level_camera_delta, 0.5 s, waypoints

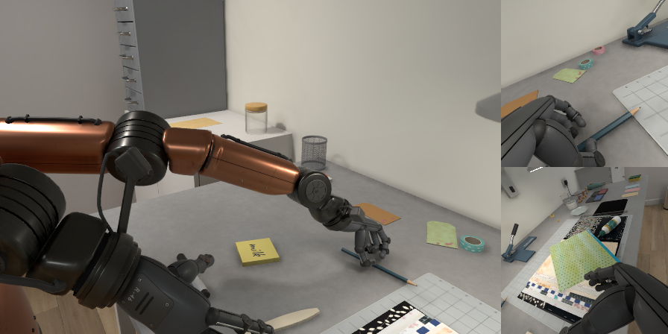R -21 262 315, 54 48 69, 60 36 -72, 81, tips 13 -10 103, 18 89 104, 3 90 105, -11 90 102. L 245 444 623, 30 88 -37, -77 -1 -64, 11, tips 14 -23 90, 15 -56 90, 5 -37 62, -9 -34 55. Camera 454, 0 36 93, 100 1 0

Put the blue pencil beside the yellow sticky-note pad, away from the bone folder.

R500500500 L500516500499504499501t500501501i499500501m500500500r500500501
